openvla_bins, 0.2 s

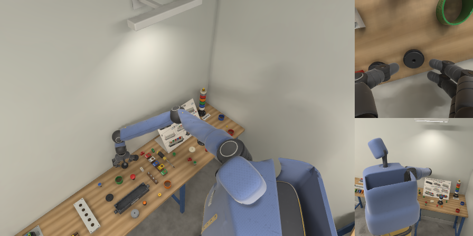R -422 353 1749, -11 55 83, -93 23 -28, 62, tips 0 -43 169, 15 41 171, -15 41 171. Base. Camera 2386, -1 -66 -75

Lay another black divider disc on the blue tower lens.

128 138 136 128 128 128 103 128 128 128 128 128 128 128 128 128 128 128 128
